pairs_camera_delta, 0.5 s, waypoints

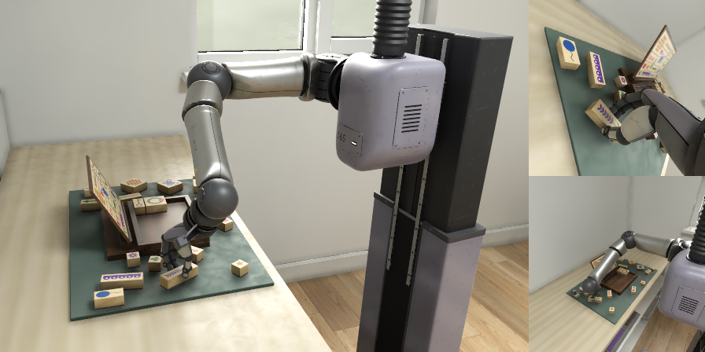R -167 180 995, -3 93 37, -76 -26 59, 22, tips 13 20 104, 20 55 105, 5 54 105, -8 34 52. Base. Camera 580, 3 -93 -37

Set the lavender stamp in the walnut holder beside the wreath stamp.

position x=-22 y=-62 z=+40 rotation rx=+3.9 ry=+5.4 rz=+6.7 grip=-15 thumb thumb_x=+0 thumb_y=+6 thumb_z=-1 index index_x=-1 index_y=-2 index_z=+0 middle middle_x=+0 middle_y=-4 middle_z=-1 ring ring_x=+0 ring_y=+1 ring_z=-3 | base forward=+0 left=+0 turn_left=+0.0
